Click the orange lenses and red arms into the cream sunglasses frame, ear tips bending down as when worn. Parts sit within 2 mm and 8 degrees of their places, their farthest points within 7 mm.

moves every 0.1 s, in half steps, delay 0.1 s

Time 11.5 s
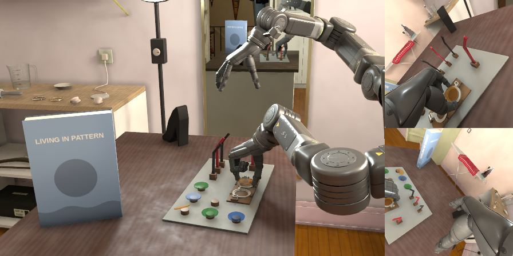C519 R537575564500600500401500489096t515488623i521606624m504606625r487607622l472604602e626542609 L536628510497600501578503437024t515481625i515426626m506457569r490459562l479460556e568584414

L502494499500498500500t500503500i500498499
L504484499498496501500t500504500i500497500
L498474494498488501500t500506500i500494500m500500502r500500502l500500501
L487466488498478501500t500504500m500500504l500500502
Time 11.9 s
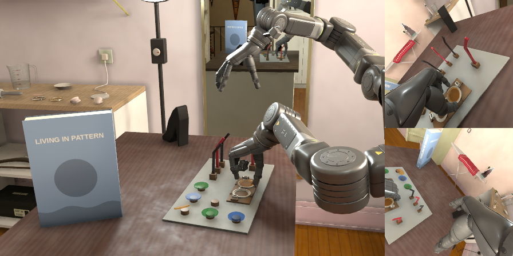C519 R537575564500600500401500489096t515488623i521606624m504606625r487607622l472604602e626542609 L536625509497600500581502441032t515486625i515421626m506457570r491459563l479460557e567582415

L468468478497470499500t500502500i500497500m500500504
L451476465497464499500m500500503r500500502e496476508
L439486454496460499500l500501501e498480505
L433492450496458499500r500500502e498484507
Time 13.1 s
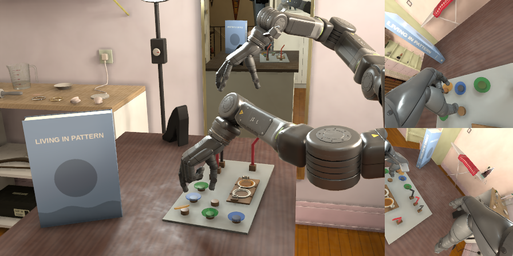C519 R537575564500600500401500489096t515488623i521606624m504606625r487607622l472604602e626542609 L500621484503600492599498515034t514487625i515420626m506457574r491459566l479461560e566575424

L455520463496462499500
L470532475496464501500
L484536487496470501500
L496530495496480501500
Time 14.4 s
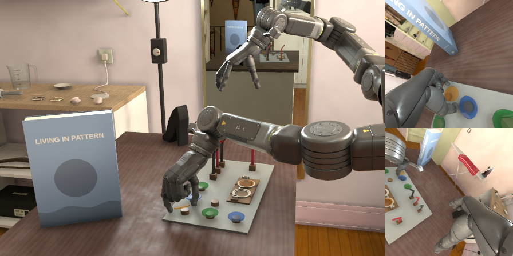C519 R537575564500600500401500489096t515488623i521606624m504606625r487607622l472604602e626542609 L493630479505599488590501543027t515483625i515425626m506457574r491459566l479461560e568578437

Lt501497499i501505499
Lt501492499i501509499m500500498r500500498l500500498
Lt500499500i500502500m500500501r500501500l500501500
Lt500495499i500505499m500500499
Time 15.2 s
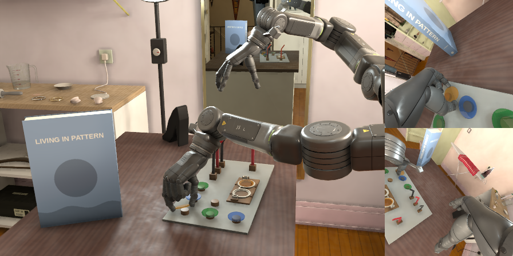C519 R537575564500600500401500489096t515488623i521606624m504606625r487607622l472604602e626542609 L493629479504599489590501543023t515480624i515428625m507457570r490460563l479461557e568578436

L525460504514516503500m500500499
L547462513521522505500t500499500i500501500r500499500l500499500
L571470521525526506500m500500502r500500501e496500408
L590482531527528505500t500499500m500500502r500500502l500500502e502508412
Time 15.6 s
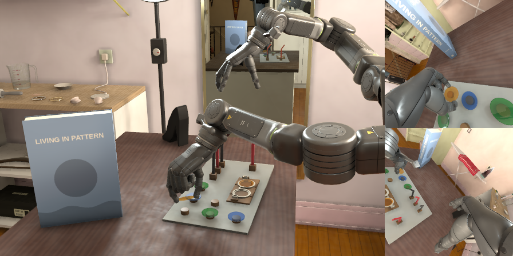C519 R537575564500600500401500489096t515488623i521606624m504606625r487607622l472604602e626542609 L500622482500600501595499530024t515481625i515427626m507457569r490459562l479460556e566576421

L602492535529530504500m500500502e507518421
L606500538529530504500t500499500m500500502r500500502
L605500536529530504500i500501500
L596506535527530505500l501501501
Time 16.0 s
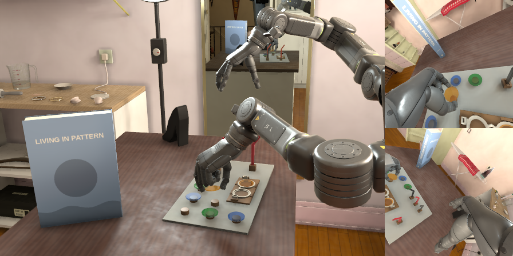C519 R537575564500600500401500489096t515488623i521606624m504606625r487607622l472604602e626542609 L517621489498599517599499513024t515481625i515427626m507457571r490459564l478460557e568581407

L581512530525526504500m500500501
L558516519520520503500e512530470
L533518509513514502500
L516514503507510502500t500500499r500500501
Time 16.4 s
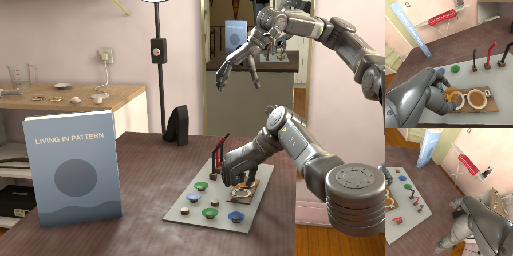C519 R537575564500600500401500489096t515488623i521606624m504606625r487607622l472604602e626542609 L532624495500594533600502496024t515481625i515427626m507457572r490459564l479461558e571587400

hold
L502500499502502499500
hold
Lt500498500i500502499
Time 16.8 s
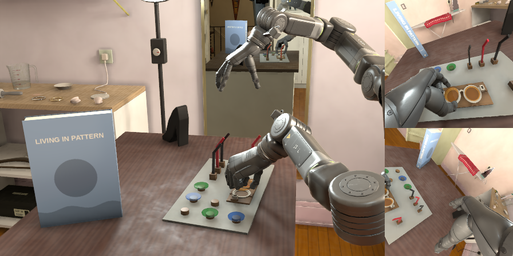C519 R537575564500600500401500489096t515488623i521606624m504606625r487607622l472604602e626542609 L532626495500594534600502494025t515482624i515427626m507457572r490459565l479461558e571588399

Lr500500499
Lt501496500i501504499m500499499l500499499
L501500497t501494500i501505499m500499498r500500497l500499498
L501506497m500500497
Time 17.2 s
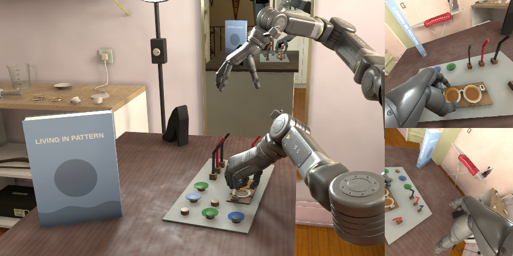C519 R537575564500600500401500489096t515488623i521606624m504606625r487607622l472604602e626542609 L532626495501594534600502494024t515481624i515428625m507456571r490459564l479460557e571589399

L499510498t500495500m500500497r500500497l500500498
L499510498
L502506499
L504502499t500496499i500504500
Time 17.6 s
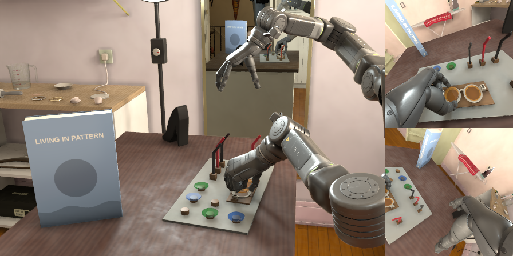C519 R537575564500600500401500489096t515488623i521606624m504606625r487607622l472604602e626542609 L532628495501594534600501494023t515481625i515428625m507456569r490459561l479460555e572590399

Lt500497499i500503500
Lt500498500i500502500m500500501r500500501l500500501
Lm500500502
Lt500499500i500501500
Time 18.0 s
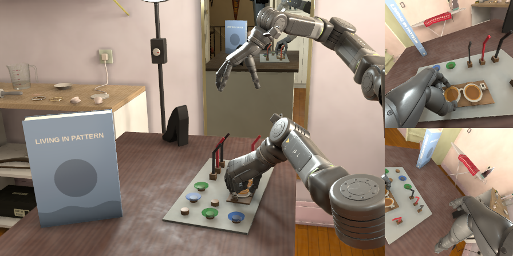C519 R537575564500600500401500489096t515488623i521606624m504606625r487607622l472604602e626542609 L532628495501594534600502494024t515481624i515428625m507456569r490459561l478460556e572590399

L502500499m500500499
Lt500500499i500499500r500500499l500500499
Lt500501500i500499500
Lt500502500i500498500
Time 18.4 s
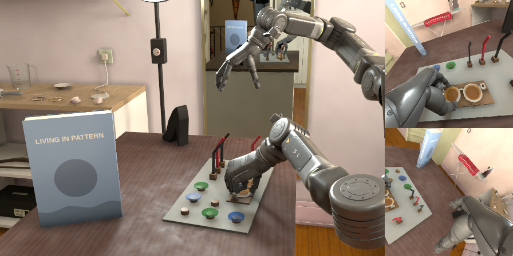C519 R537575564500600500401500489096t515488623i521606624m504606625r487607622l472604602e626542609 L532628495501594534600501494025t515481624i515427626m507456569r490459561l478460555e572590399

L502494499497500503500t500503500i500498500
L502488499493498505500t500505500i500497500
L501478502486498507500i500497500
L494472502479498512500t500501500i500497500m500500503r500500502l500500502
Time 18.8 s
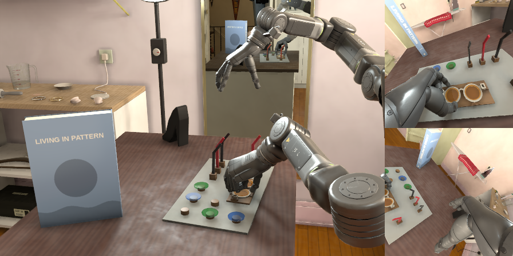C519 R537575564500600500401500489096t515488623i521606624m504606625r487607622l472604602e626542609 L532627495499595531600503495030t515485624i515424626m507456568r490459561l478460555e571588401

L482474504473498514500m500500504
L475478507470496517500m500500504r500501503
L473482508470496517500m500500503r500500502l501500502
L477488506471498515500r500500502
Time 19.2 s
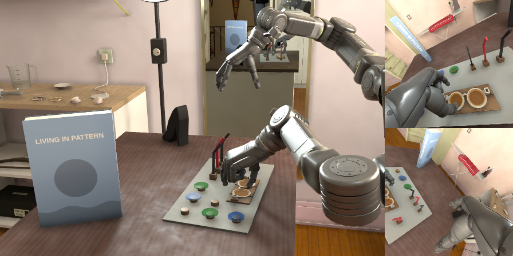C519 R537575564500600500401500489096t515488623i521606624m504606625r487607622l472604602e626542609 L527623496488599511599513495031t515485624i515422626m507456573r491460564l478460558e568581410

L486498503481498511500r500500502
L496504499488498507500l500500501
hold
L502500499
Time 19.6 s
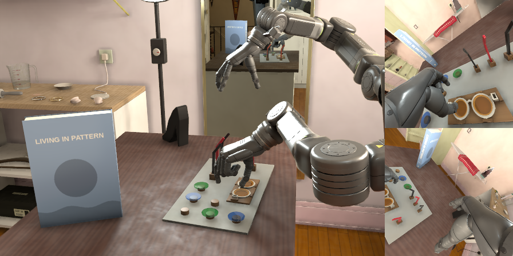C519 R537575564500600500401500489096t515488623i521606624m504606625r487607622l472604602e626542609 L525623496483598501598517495031t515485624i515422626m507456574r491460566l479461559e567579415

Le499492503
hold
hold
hold
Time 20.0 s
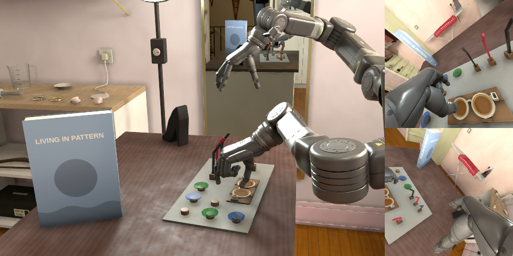C519 R537575564500600500401500489096t515488623i521606624m504606625r487607622l472604602e626542609 L525623496483598501598517495031t515485624i515422626m507456574r491460566l479461559e567578415

Rm500499500
Ri498500500m500485500r500492501l500499501
Ri496500500m500453485r500462496l502480507
Ri495500500m501445465r502437471l505448498
Rm502459453r502447450l507438471
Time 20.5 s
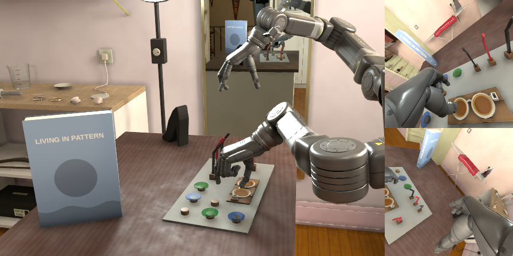C519 R537575564500600500401500489076t515488623i517605624m505553600r488552605l475564607e626542609 L525623496483598501598517495031t515485624i515422626m507456574r491460566l479461559e567578415

Ri498500500m502483465r502475452l505460452
Rl502487464
Rl500500483
Rr501500498
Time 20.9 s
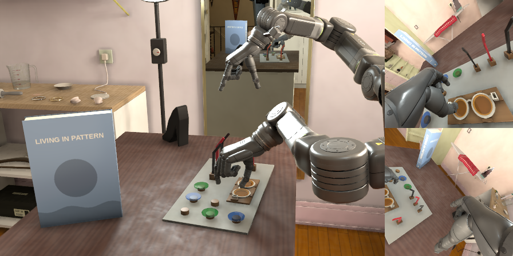C519 R537575564500600500401500489072t515488623i515605624m506543575r490540568l478538563e626542609 L525623496483598501598517495031t515485624i515422626m507456574r491460566l479461559e567578415

R501500496500498500500t500505501i500495501m500500499r501500498l500501497 L502500499
R498502490501494502500t500511501i500489501r500500499 L502508499500502500500
R493510481501486504500t500512501i500488501 L502516499
R485518471501476504500t500513500i500487500 L501522497
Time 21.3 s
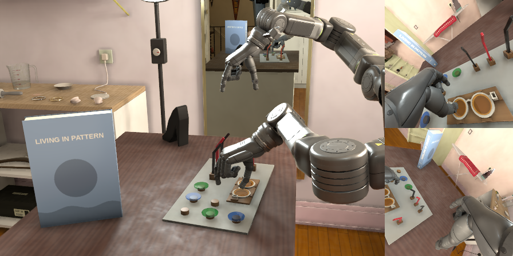C519 R536576562499600500401499483054t515499624i515593625m506543574r490540566l478539560e626542609 L525625496483598501598517494031t515485624i515422626m507456574r491460566l479461559e567579415

R479524461502466506500t500512500i500487500l501500500 L504522499
R475528454505460507500t500513500i500487500 L504522499
R473532450503458508500t500513500i500487500 L506528498
R471534451503458508500t500511500i500490500 L505534496t501501501
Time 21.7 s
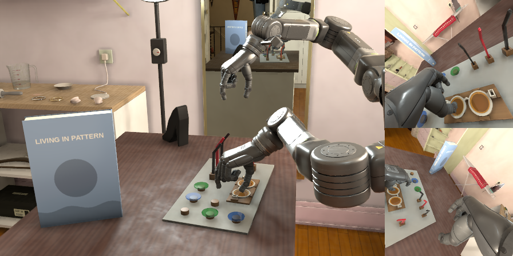C519 R532581555495600502408496461033t515513624i515578625m506543574r490540566l479539560e620540607 L525627497483598502598517494029t514483623i515422626m507456574r491460566l479461559e567581415

R469534452503456508500t500509500i500495500 L503538497
R468534452503456508500t500502500i500497500 L501540496t502504502
R467534450503458508500t500502500 L496532495t503506503
R465536451503458508500t500502500i500496500l500500499 L494514496t504508503
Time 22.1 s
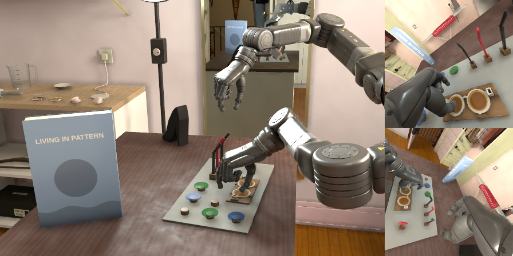C519 R526588545490599502423494436023t515520624i516572625m506543574r490540566l479539560e612538604 L526627497484599502598516493025t513479623i515422626m507456574r491460566l479461559e567581415

R468536452503456508500t501511498i501488498m500500498r500500498l500500498 L492502495t504509503
R468534454503456508500t500503500i500498500m499500500r500500499l500500499 L495494498t504509502
R475530456503458508500t499498500i499504500m500500501r500500501l500500501 L503484509t503508501e498486511
R481530460501462508500t499495501i499507501r500500501 L515476531t503506500e496482531
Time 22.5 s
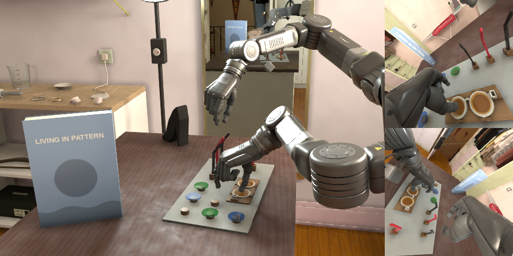C519 R519596535485599500448492415018t515524624i516570625m506543574r490540566l478539559e602539600 L525625498484599501598516494035t517488626i515422626m507456574r491460566l479461559e567580415

R490526472500470506500 L523474551t500501499e497484550
R497522486501478504500 L525488563t498496499e500496564
R501512496501488504500 L521500556
R504506499501494502500 L515510535t498497499
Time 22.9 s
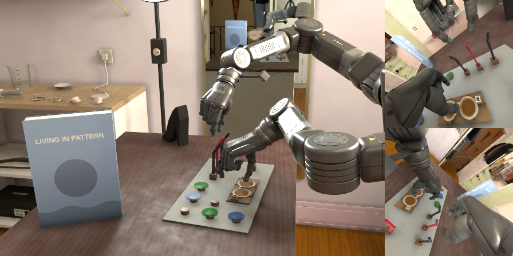C519 R518600533482598499460492409021t515522625i515572625m506543575r490540566l478539560e597541599 L528623508483599501598517494032t516486625i515422626m507456574r491460566l479461559e567579426

L509516514
R503498497 L506520504
L504522501
L504522499
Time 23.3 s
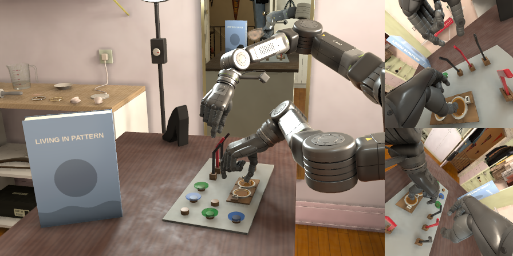C519 R518600533482598499460492409021t515522625i515572625m506543575r490540566l478539560e597542599 L530626510483598501598517494030t514484624i515422626m507456574r491460566l479461559e567581428

L505528496
L503536497t502501501
L502538495t502503501e506530500
L500540494t503505502
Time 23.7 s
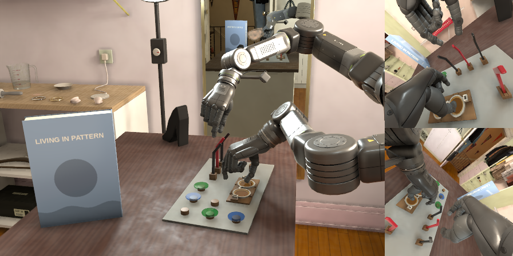C519 R518600533482598499460491409021t515522625i515572625m506543575r490540566l478539560e597542599 L531627510483599502598517493026t512480623i515422626m507456574r491460566l479461559e568582428

L495532493t504507502
L492514495t505509503
L492496495t505510503
L494482496t505510502
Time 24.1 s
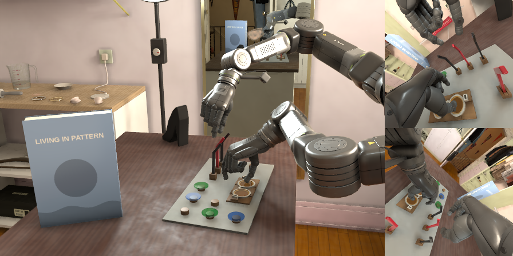C519 R518601533482598499460492409021t515522625i515572625m506543575r490540566l478539560e597542599 L530626510485599501599516494030t515484625i515422626m507456574r491460566l479461559e568583428

L499470498
L501456497t501502500
L503460497t497497499
Lt497496499
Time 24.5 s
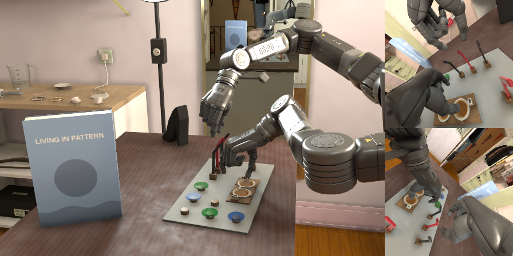C519 R518600533482598499460491409021t515522625i515572625m506543575r490540566l478539560e597542599 L529620510483599501598517494034t517488625i515422626m507456574r491460566l479461559e567580428

hold
Lt499498500
hold
hold
hold
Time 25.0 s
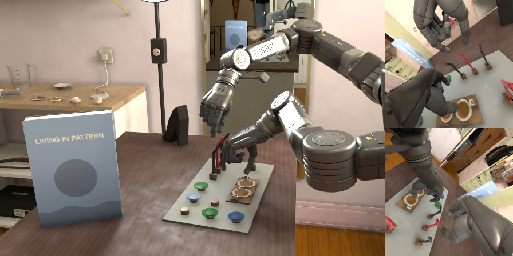C519 R518600533482598499460491409021t515522625i515572625m506543575r490540566l478539560e597542599 L529620510483598501598517494031t515484625i515422626m507456574r491460566l479461559e567580428

R503496497
R505496496
hold
hold
hold
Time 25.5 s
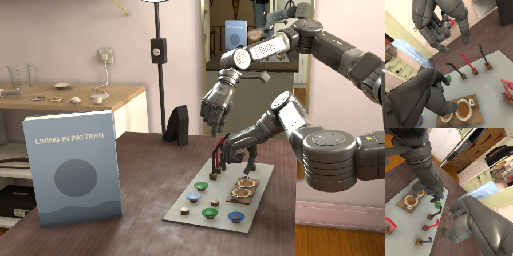C519 R518600533482598499460491409021t515522625i515572625m506543575r490540566l478539560e597541599 L529620510483598501598517494031t515484625i515422626m507456574r491460566l479461559e567580428

R502510499t500507500i500495500 L511494490
R500524500500502500500 L521490477e497492480
R500544500t500506500i500495500 L541482455e496490459
R500556500500504500500t500505500i500495500 L558476436e498490443
R502554499t500504500i500495500 L575472419e500494432
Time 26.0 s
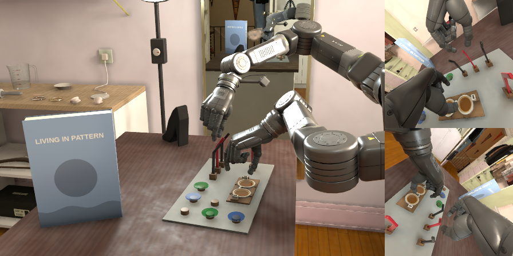C519 R518608533483598499459492409011t515529625i515566626m506543575r490540566l478539560e596544599 L536617503482598501598518494030t515484625i515422626m507456574r491460566l479461559e567578421

R502538499t500504500i500495500 L583468412e503492427
R502520499t500505500i500495500 L586468409e504474428
Rt500505500i500495500 L586466409e505440428
Rt500505500i501494500 L581470413e509410433
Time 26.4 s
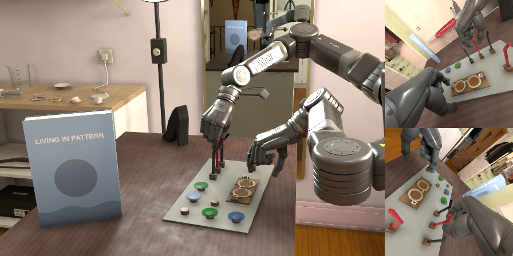C519 R518613533483598499458492410003t515534625i516561626m506543575r490540566l478539560e595545599 L550612488482598502598518494030t515484625i515422626m507456574r491460566l479461559e567573406

Rt500505500i501494500 L572472423e515400443
Rt500505500i501494500 L553480442e515416460
Rt500505500i501494500 L536486464e511446472
Rt500504498i500496498m500500499l501500499 L518494480e506478487
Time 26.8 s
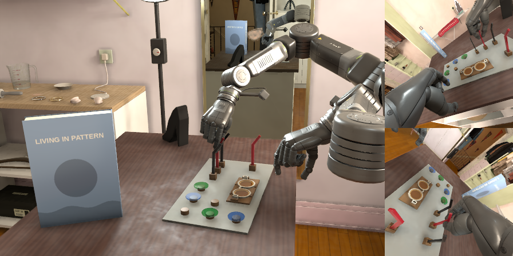C519 R518613533482598499458491410000t515539625i516555626m506543575r490540566l478539560e595545599 L562608475482598502598518494030t515484625i515422626m507456574r491460566l479461559e570557397

R502496499t501507497i501492496m500500497r500501498l501500498 Le502494495
R501490497t502513495i502489495r500500497l501500497
R503476497i502490495m500500497r500500497 L502498499
R509456497t502513496i502489496m500500497r500500497l501500497
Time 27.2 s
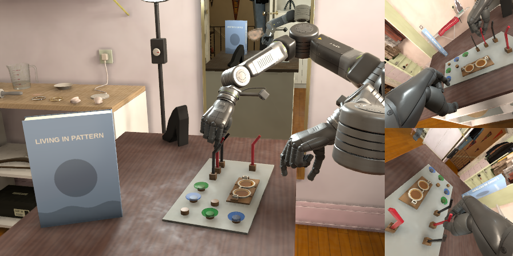C519 R518612533483598499458491410000t515539624i517553625m506543572r490540564l479539558e595545599 L563607473483598501598517494030t515484625i515422626m507456574r491460566l479461559e570557397

R521446494m500500497r500500497
R550454484i502488496m500500497r500500497l500500498
R573472467500498500500i502487495m500500497r500500497l500500498
R564488436
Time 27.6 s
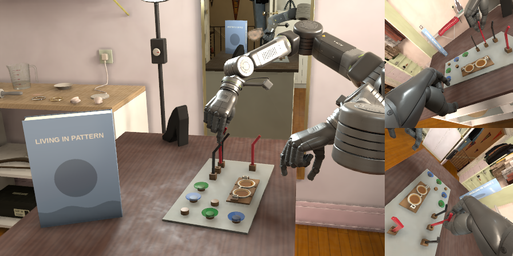C519 R524604531482598499458491410000t515540624i517554626m506544568r490540560l479539555e601542601 L563607473483598501598517494030t515484625i515422626m507456574r491460566l479461559e570557397

R536496408m500500497r500501497l500501498
R510500388
R497502382
R492500386m500501498r500501499l500501499
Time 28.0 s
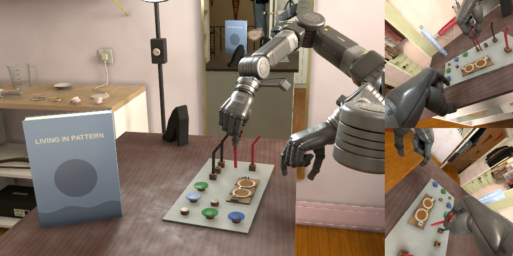C519 R530604514483598499459492409000t515540624i517554626m506544565r490541557l479540552e592530590 L563607473483598501598517494030t515484625i515422626m507456574r491460566l479461559e570557397

R492502392500498500500e435460411
R493506407e442488430
R493514424r499501499l500501499e449508448
R495516451e463514469
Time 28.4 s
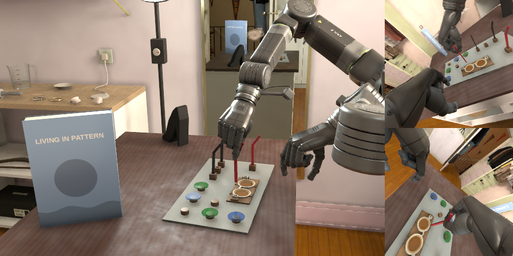C519 R528605494483599499460492409000t515540624i517554626m506545563r490541557l478541552e581526575 L563607473483598501598517494030t515484625i515422626m507456574r491460566l479461559e570557397

R499516475e479510484
R501508491e490510495
Re496506499
hold
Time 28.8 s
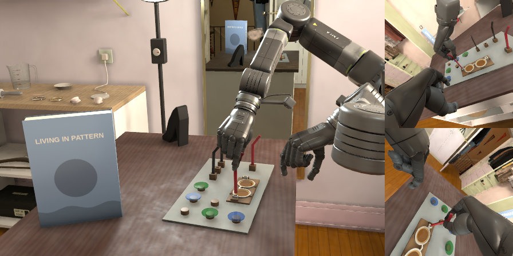C519 R527608489483599499460492409000t515540624i517554626m506545563r490542556l478542551e578527573 L563607473483598501598517494030t515484625i515422626m507456574r491460566l479461559e570557397

R502498499
hold
R502500499501502502500
R504502501499506504500e504488492
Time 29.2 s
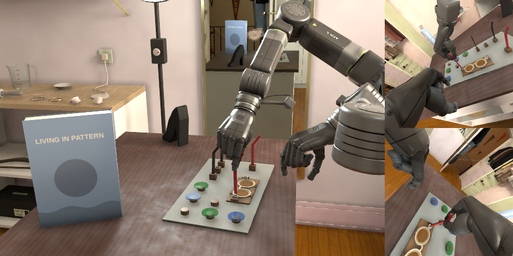C519 R527608489482598499459492409000t515540624i517554626m506545563r490542556l478542551e578527573 L563607473483598501598517494030t515484625i515422626m507456574r491460566l479461559e570557397

R506504500499508504500
R506508500e498504501
R504510499e492518507
R502510499e490526512
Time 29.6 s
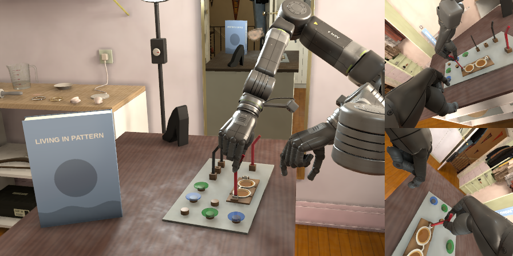C519 R528610489481598499456491410000t515540624i517554626m506545563r490542556l478542551e578527573 L563607473483598501598517494030t515484625i515422626m507456574r491460566l479461559e570557397

R500506500
hold
hold
hold
R504504499t504519492i503482492r500501500e496514506
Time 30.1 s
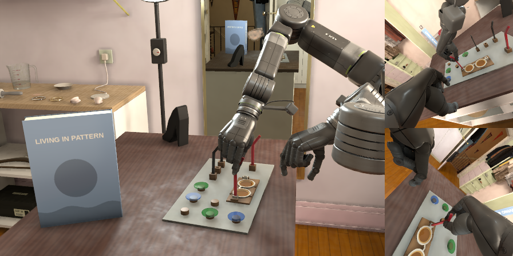C519 R528611490481598499456491410000t515540624i517554626m506545563r490542556l478542551e577529574 L563607473483598501598517494030t515484625i515422626m507456574r491460566l479461559e570557397

R504510499499500503500t504525489i504475488e493524509
R504514499t505526488i505475488e491528512
R503514501t505525489e493524509
R503518503
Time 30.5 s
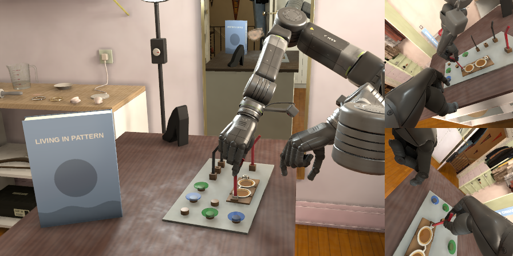C519 R528612489479598498457489411000t515541624i516554626m506545563r490543556l478542551e576533576 L563607473483598501598517494030t515484625i515422626m507456574r491460566l479461559e570557397

R503522503
R503520503
R503510501
hold
